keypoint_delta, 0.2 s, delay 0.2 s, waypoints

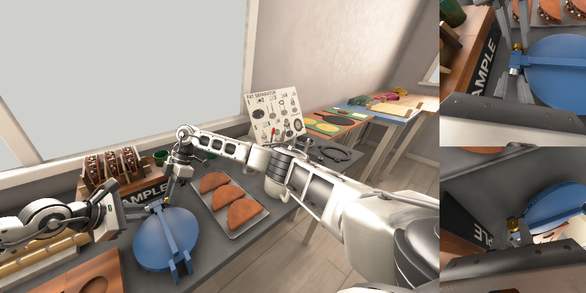R -160 399 364, -31 87 -39, 55 -17 -81, 24. L -231 407 315, 46 67 58, 52 33 -79, 20. Base. Head -32 30. Camera 444, 0 50 87, 100 0 0

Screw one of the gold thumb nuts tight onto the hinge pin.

R508501487489497516479510531 L494497509516502476508510488 B500500499 E500500
